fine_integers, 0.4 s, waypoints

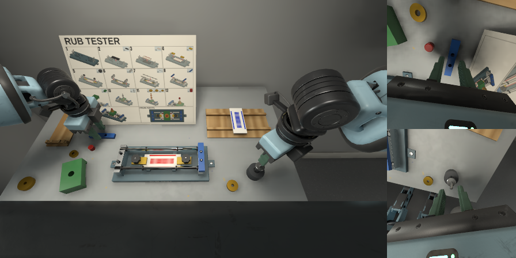R 344 -195 127, 1 -1 -100, 50 -87 1, 28. L 483 337 32, 0 1 -100, 100 -3 0, 32. Base. Head 0 56. Camera 169 0 514, 56 0 -83, 0 -100 0
34377,-19473,12672,30290,8040,78,2782,48309,33658,3216,-22551,-21802,-63,3189,0,0,0,9,9756

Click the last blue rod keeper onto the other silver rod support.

34382,-19467,12672,30291,8037,79,2783,48250,33701,1280,-22552,-21819,-73,0,-5,10,0,-4,9753
